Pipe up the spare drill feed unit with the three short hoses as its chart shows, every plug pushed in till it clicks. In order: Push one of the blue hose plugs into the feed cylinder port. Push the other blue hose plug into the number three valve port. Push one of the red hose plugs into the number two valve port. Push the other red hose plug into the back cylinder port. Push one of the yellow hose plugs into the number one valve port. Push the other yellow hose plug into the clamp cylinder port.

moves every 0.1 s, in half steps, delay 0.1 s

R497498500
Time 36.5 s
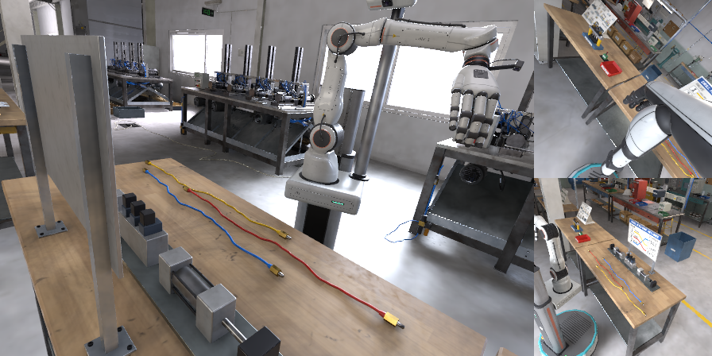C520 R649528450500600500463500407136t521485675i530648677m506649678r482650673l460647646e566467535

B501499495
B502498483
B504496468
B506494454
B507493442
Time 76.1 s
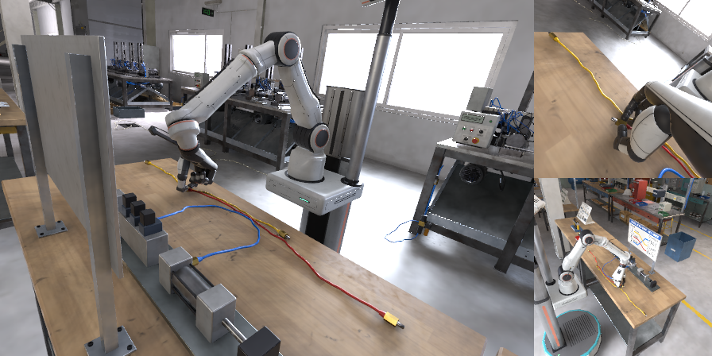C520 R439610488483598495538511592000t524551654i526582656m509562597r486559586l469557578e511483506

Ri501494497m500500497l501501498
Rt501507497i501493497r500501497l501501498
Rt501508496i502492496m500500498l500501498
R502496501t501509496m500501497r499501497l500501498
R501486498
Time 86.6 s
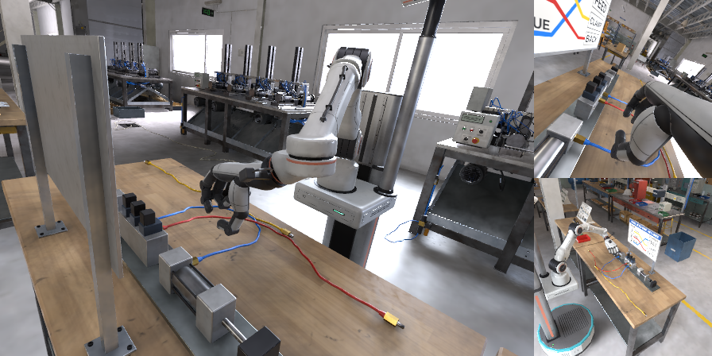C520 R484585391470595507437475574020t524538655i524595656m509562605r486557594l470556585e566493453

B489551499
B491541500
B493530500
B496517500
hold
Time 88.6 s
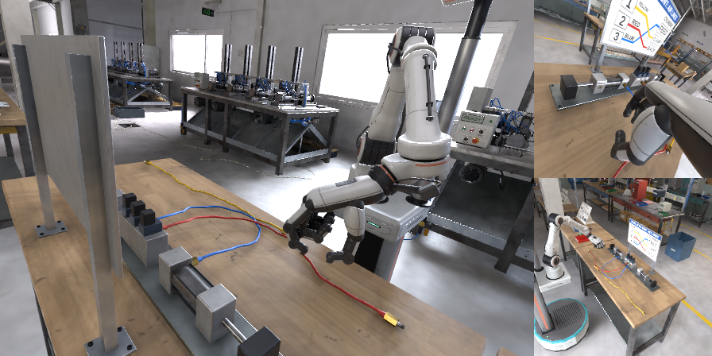C520 R537588369489598485401490509020t524538655i524595656m509562605r486557594l470556585e599473468

R569502484501452488500
R570502482504452488500
R569504481504454488500
R567506482504454488500
R565516483504452488500
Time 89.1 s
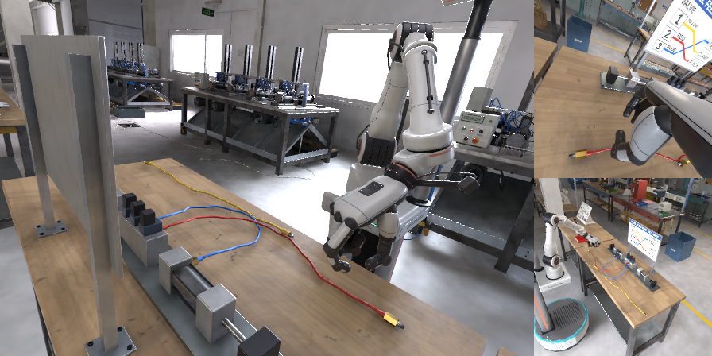C520 R558589364505599487406500465020t524538655i524595656m509562605r486557594l470556585e601471475

R560526482505452489500
R545538486505456489500
R529544491504464491500
R512546497502474494500
R503544500501482496500
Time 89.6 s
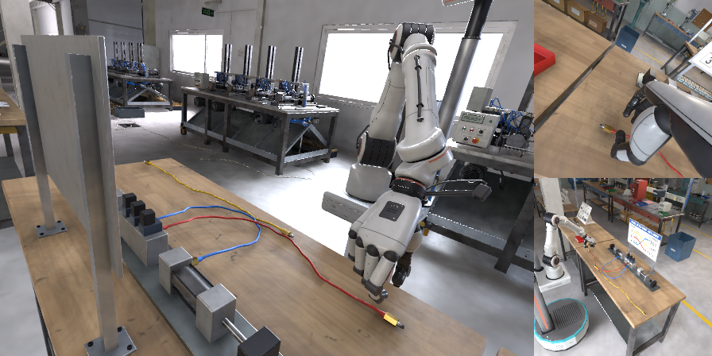C520 R571599360516599497427509432020t524538655i524595656m509562605r486557594l470556585e600473471

R499538502
R496528502
R499514502
hold
hold
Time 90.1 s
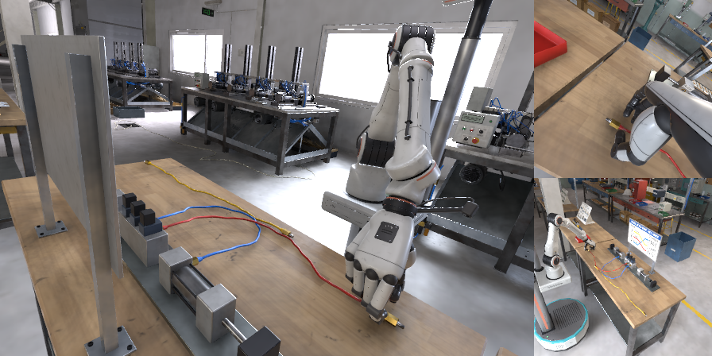C520 R571607360517598498431511428020t524538655i524595656m509562605r486557594l470556585e598474467

hold
R502508497500504500500t500505500i500495500
R506518492500506500500
R505524494500506500500i500495500
R501524498i501495500
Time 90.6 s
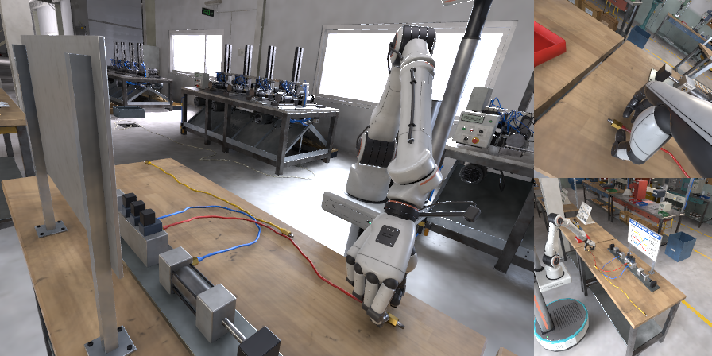C520 R572609359517598498430511430015t524541655i524592656m509562605r486557594l470556585e598475465

R499518502t501501500i501495500
R500512503t500502500i500495500
R500506503t500503500i500496501
Rt500504500i500496501
Rt500504500i500496501
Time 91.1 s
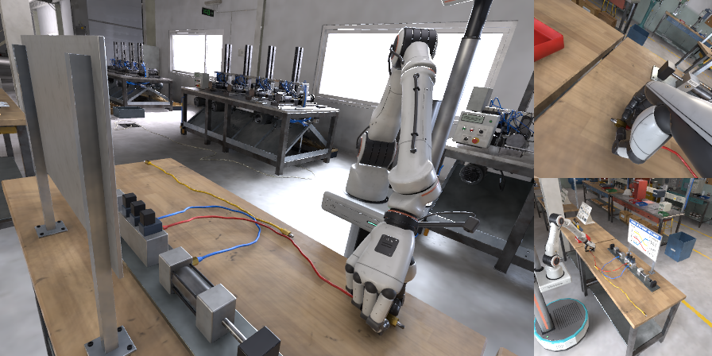C520 R572613358517598497429510431008t524544655i525586656m509562605r486557594l470556585e598476461

Rt500504500i500496501
Rt500499499i500500501
Rt500502498i500498499m500500499r500500499l500500499
Rt501506497i501495497m500500495r500500496l500500496
Rt501509497i501493497l501500496
